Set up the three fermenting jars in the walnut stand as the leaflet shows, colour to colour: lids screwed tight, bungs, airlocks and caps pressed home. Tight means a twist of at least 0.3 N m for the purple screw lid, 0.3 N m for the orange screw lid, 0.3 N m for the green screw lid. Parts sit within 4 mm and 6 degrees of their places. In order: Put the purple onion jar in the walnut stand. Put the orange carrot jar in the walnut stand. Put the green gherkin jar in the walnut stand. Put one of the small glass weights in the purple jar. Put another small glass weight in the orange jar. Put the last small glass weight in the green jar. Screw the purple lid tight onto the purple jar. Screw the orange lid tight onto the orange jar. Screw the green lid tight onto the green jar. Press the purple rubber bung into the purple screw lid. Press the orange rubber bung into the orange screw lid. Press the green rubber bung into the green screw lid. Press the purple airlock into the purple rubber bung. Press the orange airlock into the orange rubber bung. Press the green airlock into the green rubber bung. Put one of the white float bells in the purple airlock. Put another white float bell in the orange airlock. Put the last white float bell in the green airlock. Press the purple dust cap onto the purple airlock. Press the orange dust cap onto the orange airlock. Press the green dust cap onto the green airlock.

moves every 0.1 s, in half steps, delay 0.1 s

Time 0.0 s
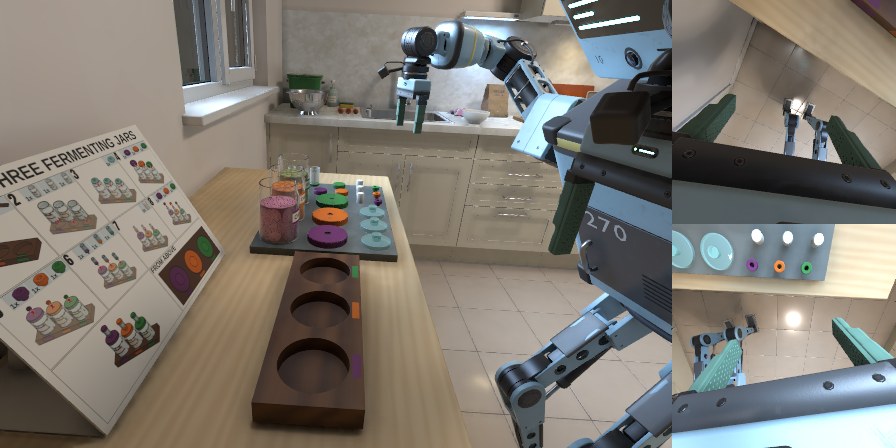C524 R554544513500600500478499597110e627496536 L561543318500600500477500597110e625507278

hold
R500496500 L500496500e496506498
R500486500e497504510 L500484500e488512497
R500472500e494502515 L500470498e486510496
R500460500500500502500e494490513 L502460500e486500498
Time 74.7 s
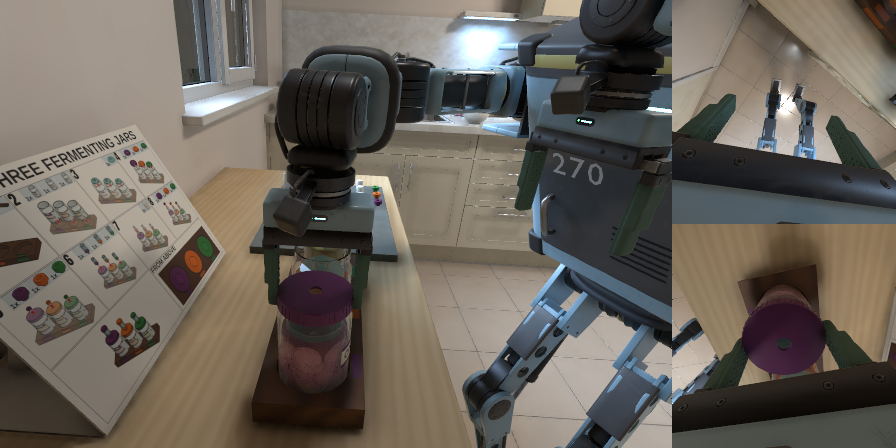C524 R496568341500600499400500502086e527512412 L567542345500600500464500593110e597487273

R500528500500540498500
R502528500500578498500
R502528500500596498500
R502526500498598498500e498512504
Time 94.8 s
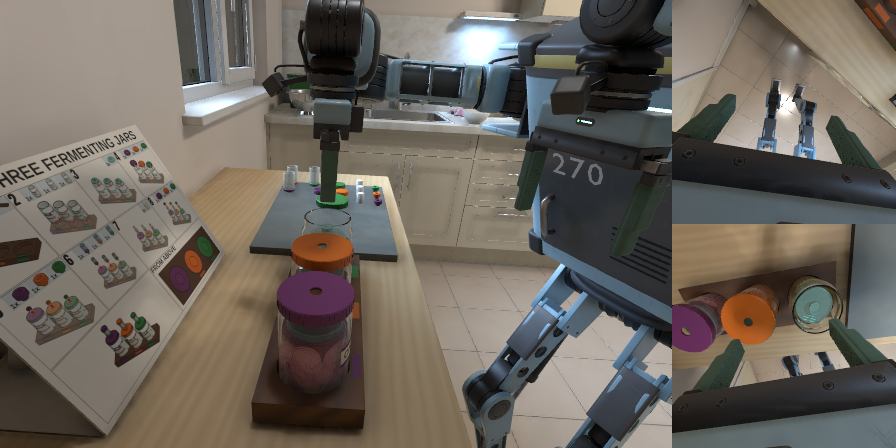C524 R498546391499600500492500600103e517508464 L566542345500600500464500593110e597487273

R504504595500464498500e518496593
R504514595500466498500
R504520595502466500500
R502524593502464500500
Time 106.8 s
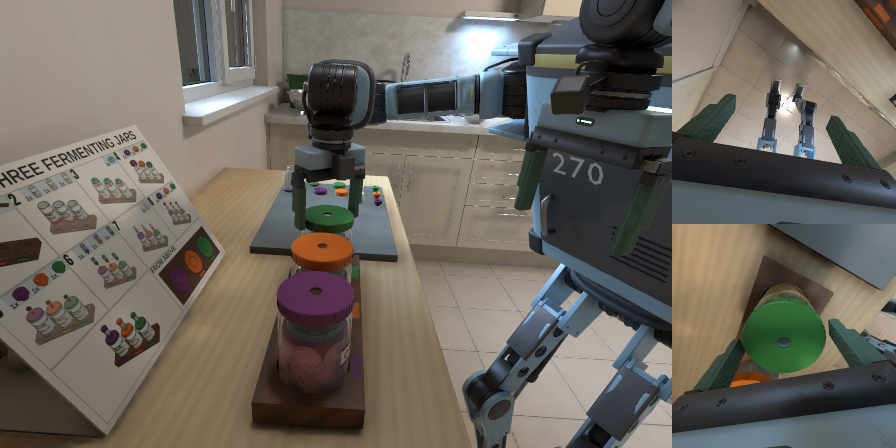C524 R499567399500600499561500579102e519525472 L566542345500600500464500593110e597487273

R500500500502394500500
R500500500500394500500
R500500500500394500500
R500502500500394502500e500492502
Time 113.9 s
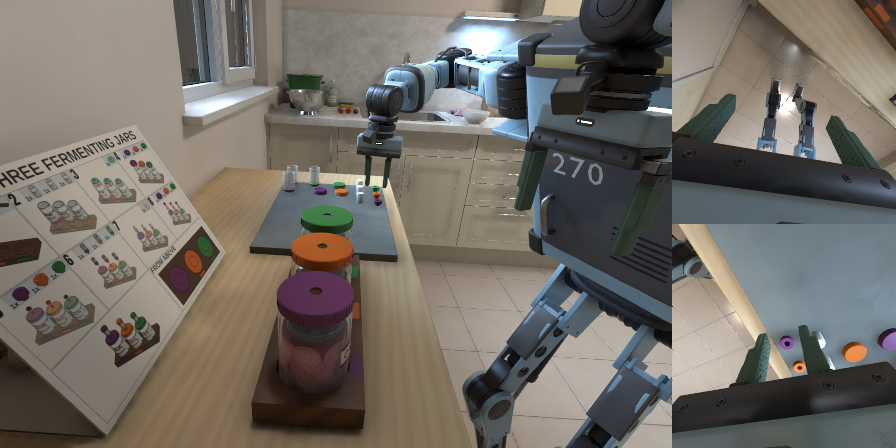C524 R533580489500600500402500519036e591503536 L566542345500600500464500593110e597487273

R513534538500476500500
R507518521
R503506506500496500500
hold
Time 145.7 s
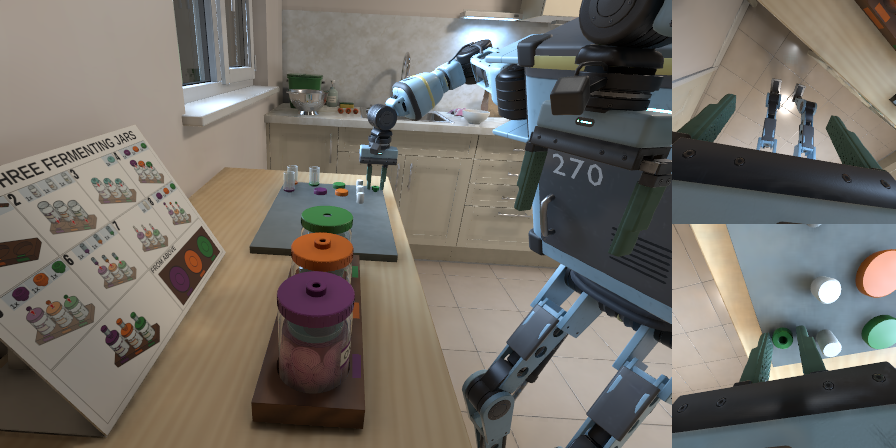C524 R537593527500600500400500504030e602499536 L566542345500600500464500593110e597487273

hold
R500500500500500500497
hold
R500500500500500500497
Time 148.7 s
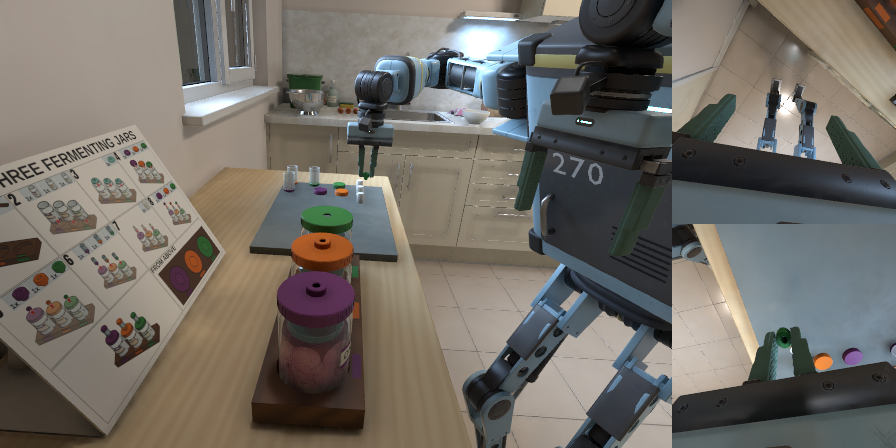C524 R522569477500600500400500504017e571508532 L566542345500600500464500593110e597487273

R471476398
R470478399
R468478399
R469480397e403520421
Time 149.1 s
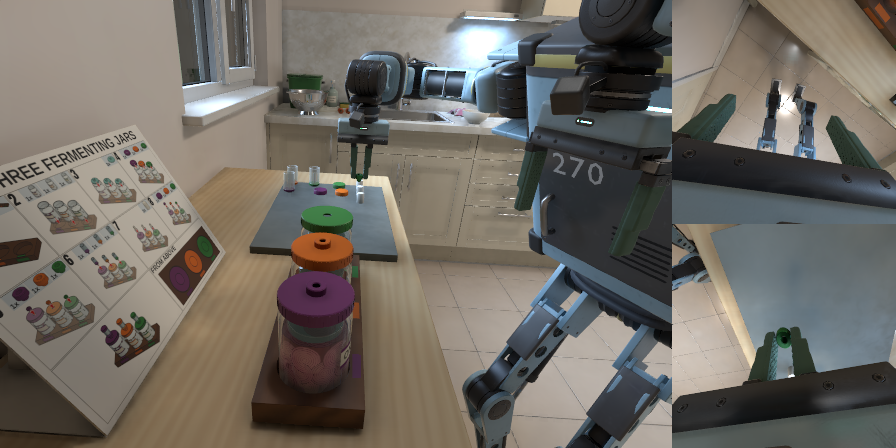C524 R516563454500600500400500504017e548516520 L566542345500600500464500593110e597487273

R471482396
R471482396
R471484398
R469486397
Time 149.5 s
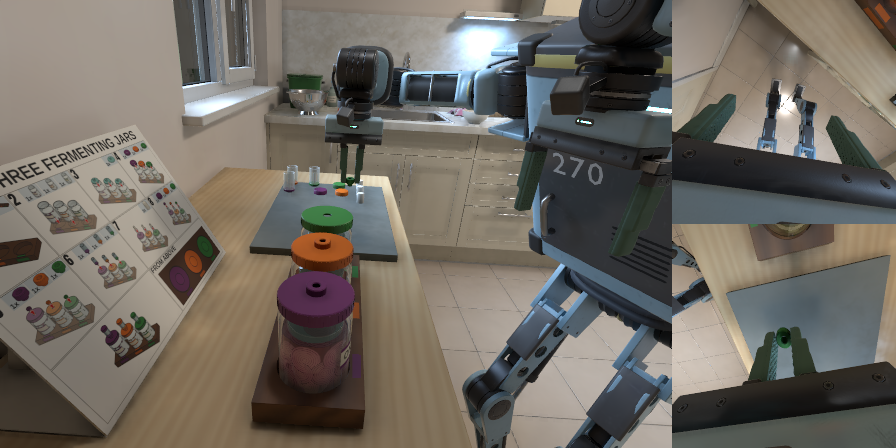C524 R509560431501600500400501504017e530519500 L566542345500600500464500593110e597487273

R469488397
R471492398e454496401
R472496402e463492407
R478502423
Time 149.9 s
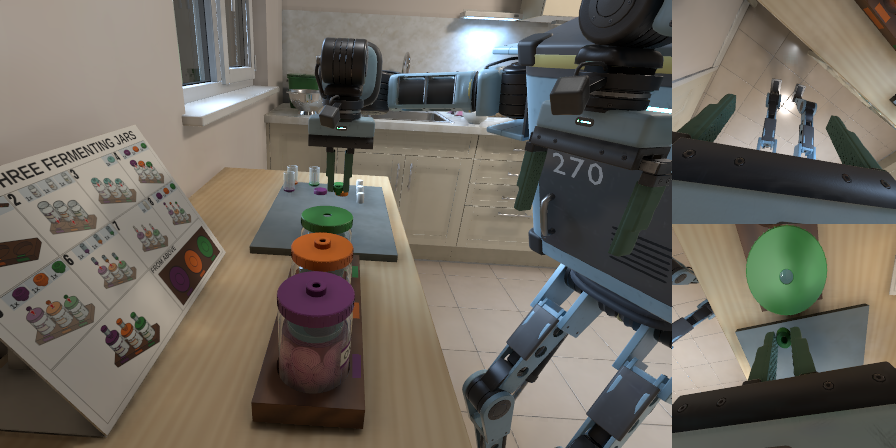C524 R502557408501600500400501504017e520519478 L566542345500600500464500593110e597487273

R484506448
R491506475
R497502492
hold
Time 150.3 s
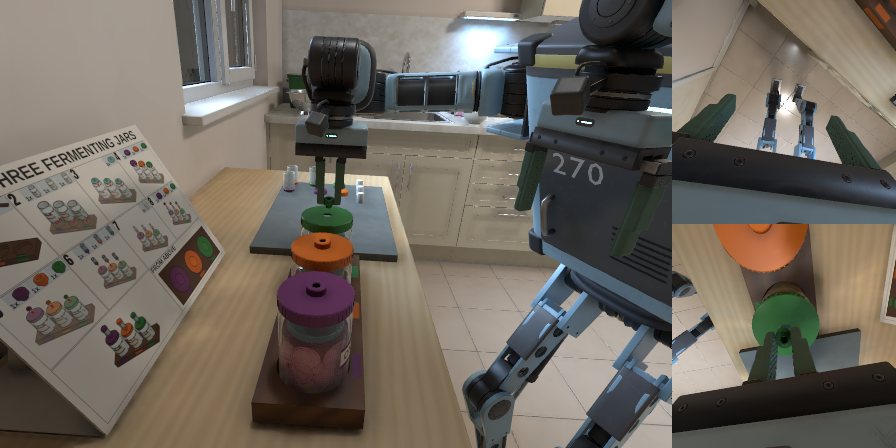C524 R499558398501600500400501504019e518519471 L566542345500600500464500593110e597487273

hold
R499508504500500500497
R497516506
R497518506
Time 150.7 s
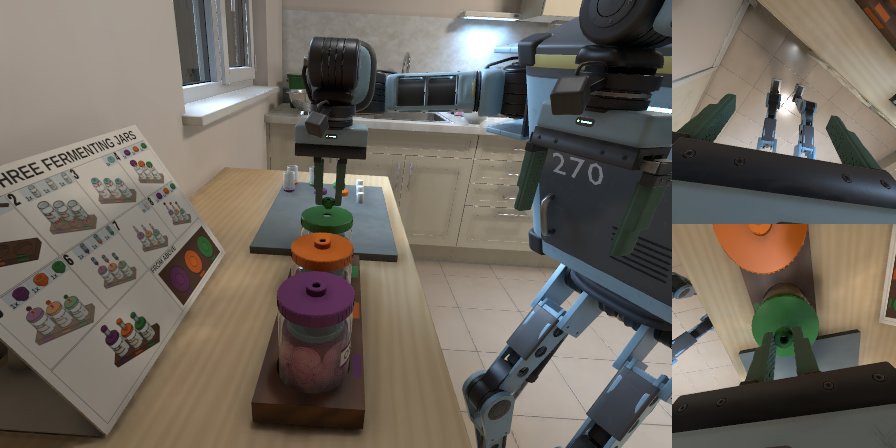C524 R499559399500600500400500504022e518520472 L566542345500600500464500593110e597487273

R500516502500500500506
R502510500
R500504500500500500506
hold
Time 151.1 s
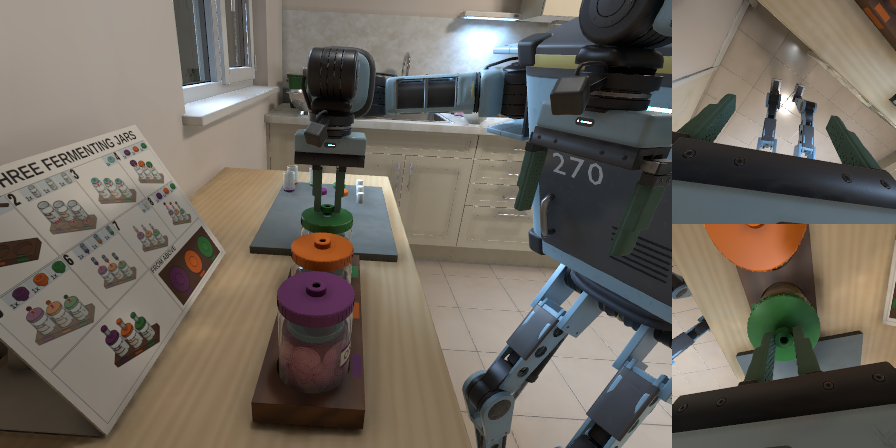C524 R499562399500600500400500504023e519521472 L566542345500600500464500593110e597487273

hold
hold
R500500500500500500510
R500500500500500500508
R500498500
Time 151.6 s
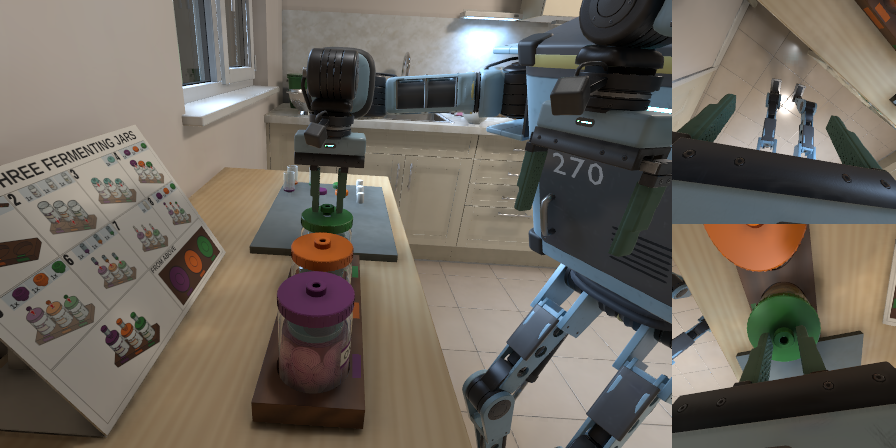C524 R499562399500600500400500504033e519521472 L566542345500600500464500593110e597487273

R500488500
R500480500500500500497
R500484500
R500494500500500500497
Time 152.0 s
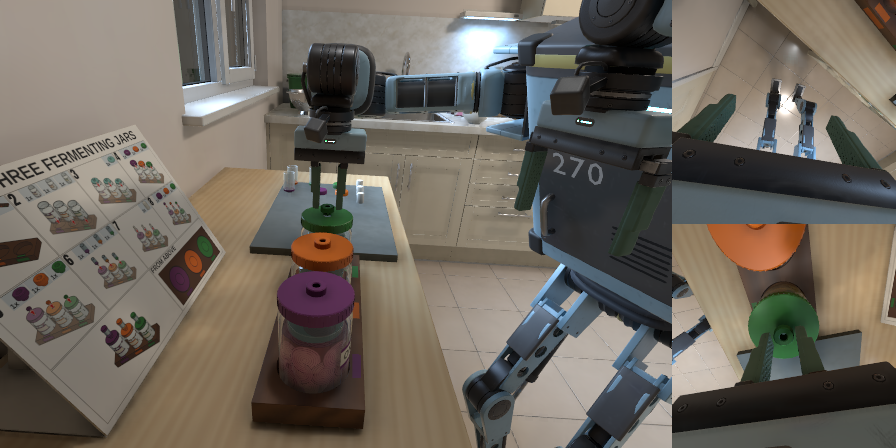C524 R499559399500600499400500504028e518520472 L566542345500600500464500593110e597487273

hold
R500500500500500500497
hold
R500500500500500500497
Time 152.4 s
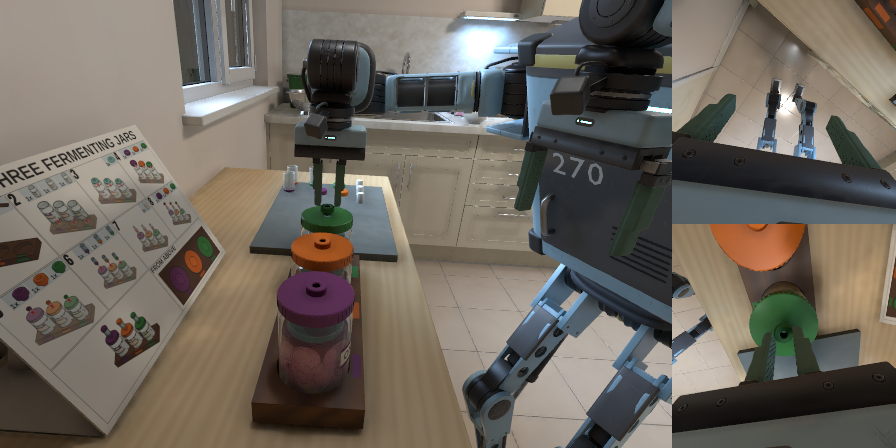C524 R499559399500600499400500504022e518519472 L566542345500600500464500593110e597487273

hold
R500500500500500500497
hold
R500500500500500500497
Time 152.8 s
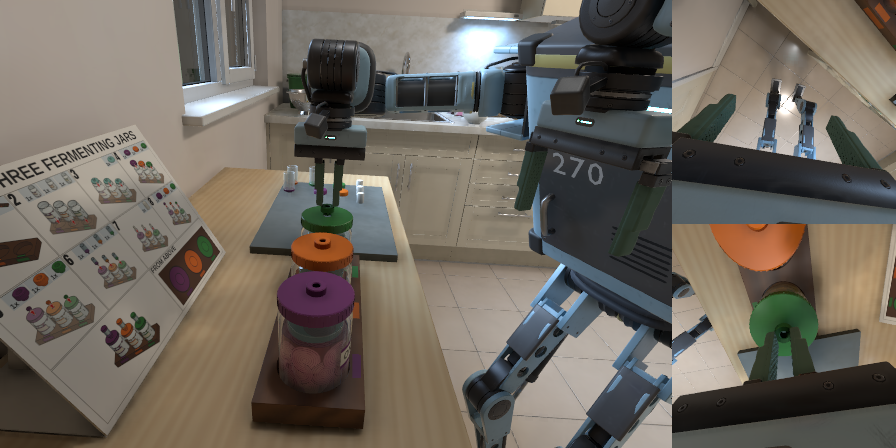C524 R499559399500600499400500504016e518519472 L566542345500600500464500593110e597487273

hold
R500500500500500500497
hold
R500500500500500500497
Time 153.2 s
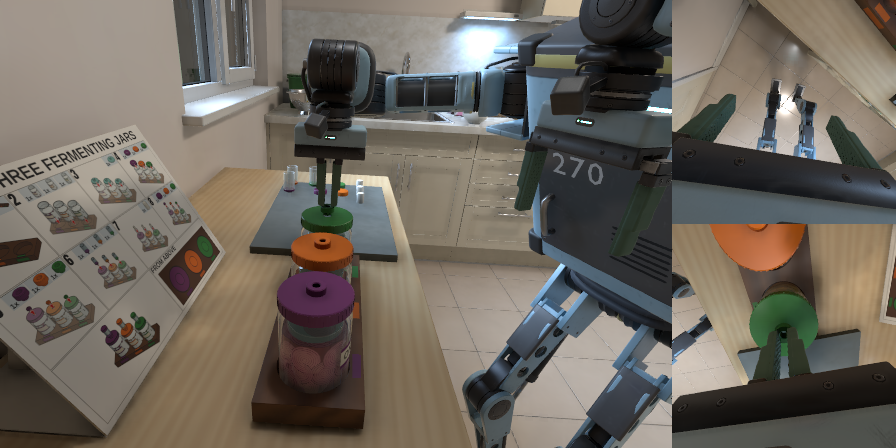C524 R499559399500600499400500504010e518519472 L566542345500600500464500593110e597487273

hold
R500500500500500500497
hold
R500502500
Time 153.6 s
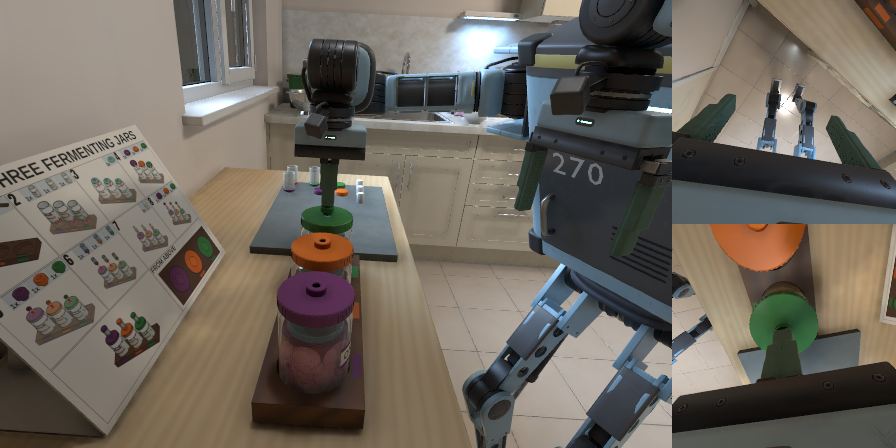C524 R499559399500600499400500504000e518519472 L566542345500600500464500593110e597487273

R500508500
R500516500
R500518500
R500524500
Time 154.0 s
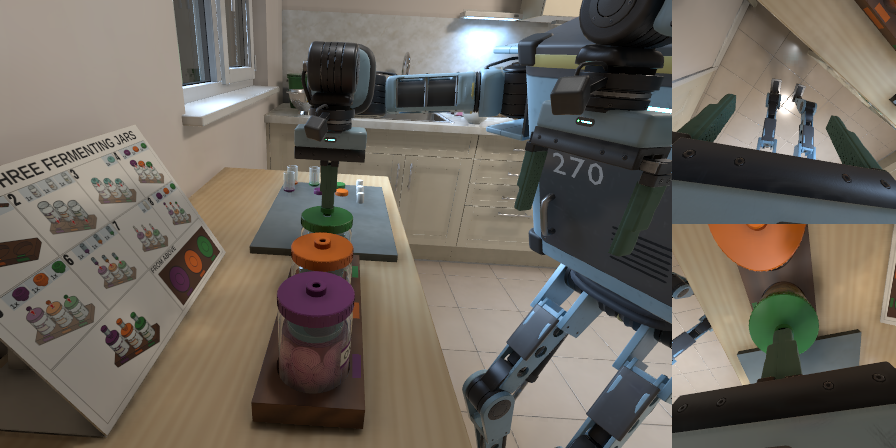C524 R499560399500600499400500504000e518520472 L567542345500600500464500593110e597487273

R500530500
R500534500
R500534500
hold
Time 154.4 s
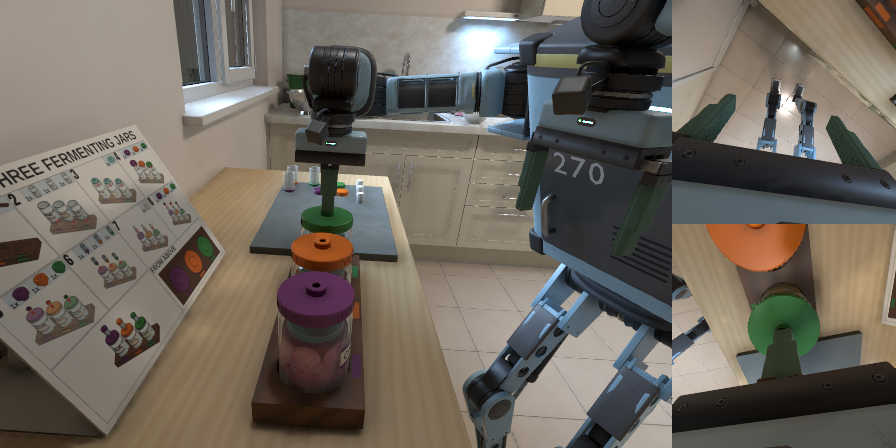C524 R499562399500600499400500504000e519521472 L567542345500600500464500593110e597487273

hold
R500504500
R499482504
R496460518500500500500
R493450535500500500540e504462529
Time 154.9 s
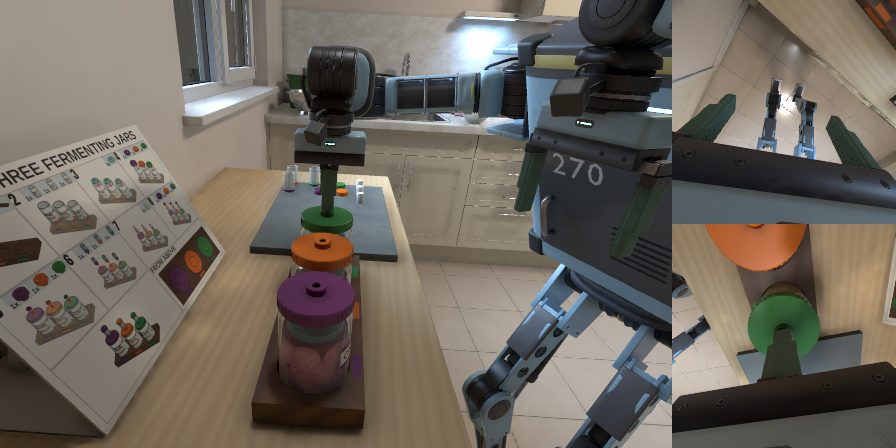C524 R499559400500600500400501504000e518519473 L566542345500600500464500593110e597487273

R487466559500500500540e512466550
R480484582500500500540
R476500596500500500533
R475508602
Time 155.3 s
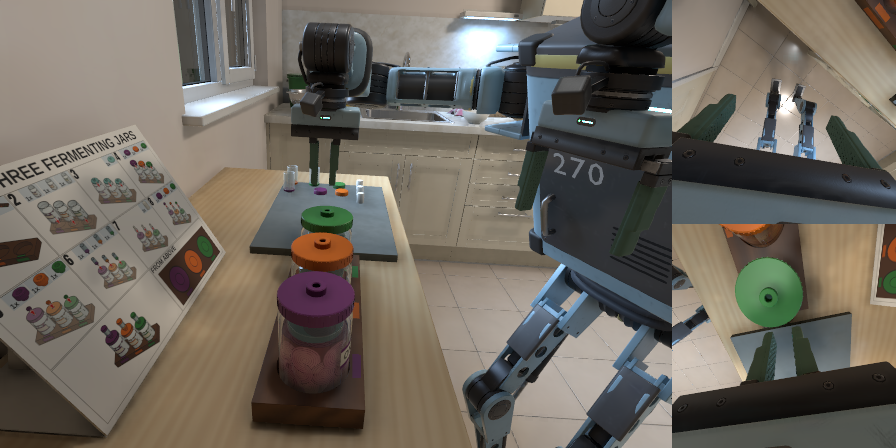C524 R495553414500600499400500504035e523515487 L566542345500600500464500593110e597487273

R475516602
R475522600
R475524600
R475526600e543494560
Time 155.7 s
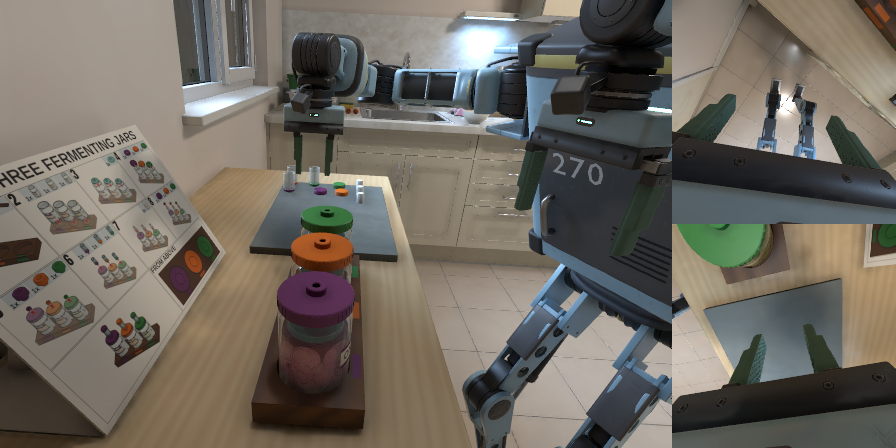C524 R489557440500600499400500504046e532517502 L566542345500600500464500593110e597487273

R475526600
R475526600
R475526600
R473526599
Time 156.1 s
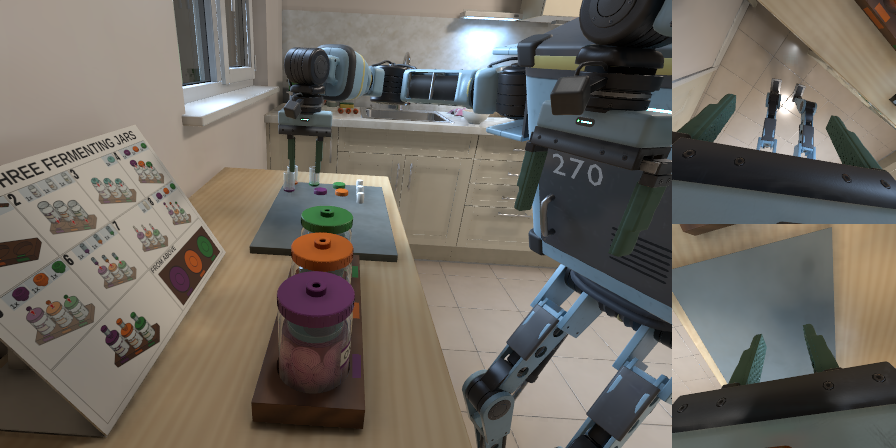C524 R485562459500600499400500504046e541516513 L566542345500600500464500593110e597487273

R473526599
R475526600
R475524600
R475524600
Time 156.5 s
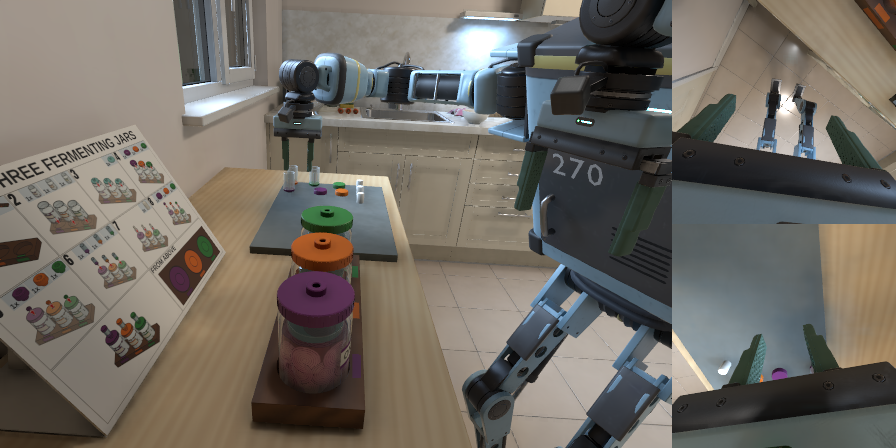C524 R479568482500600499400500504046e547516519 L566542345500600500464500593110e597487273

R475524600
R475522602
R476518598
R476516592e493500495
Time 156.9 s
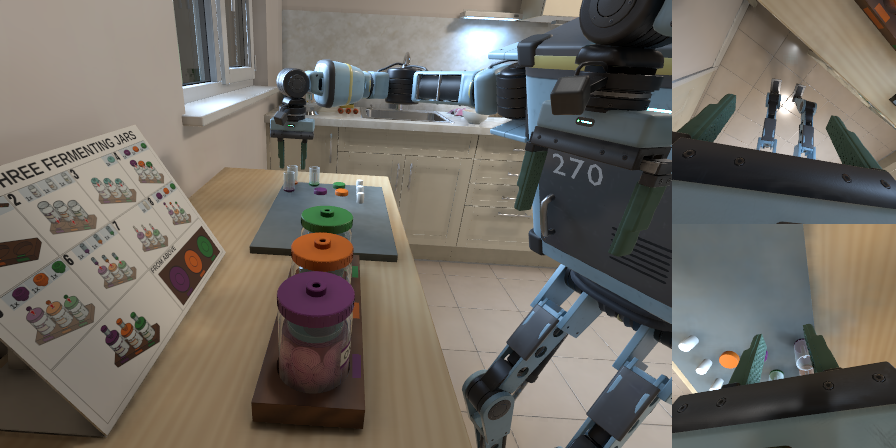C524 R474573504500600499400500504046e549517520 L566542345500600500464500593110e597487273

R481512574e491496493
R485506553
R493504525
R497502506
